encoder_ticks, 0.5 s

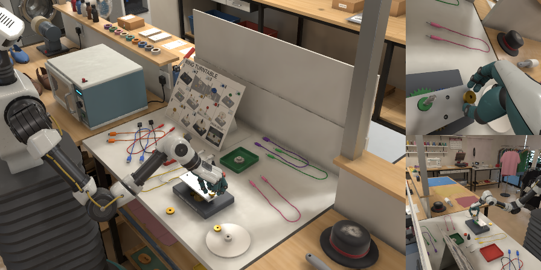R joints 19 25 102 4 -88 36, 503 -417 950, 1 1 -100, 81 -58 0, 29, tips 15 25 124, 24 69 125, 7 69 125, -10 39 64, -22 39 58. Torso joints 390. Camera -87 -1423 1955, 41 73 -55, 86 -51 -5
2259,2335,3205,2097,1043,2458,29,15,25,124,24,69,125,7,69,125,-10,39,64,-22,39,58,390

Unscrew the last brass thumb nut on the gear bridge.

2453,2169,2904,1704,805,2979,20,15,29,124,24,65,125,7,63,125,-10,40,66,-21,39,59,390
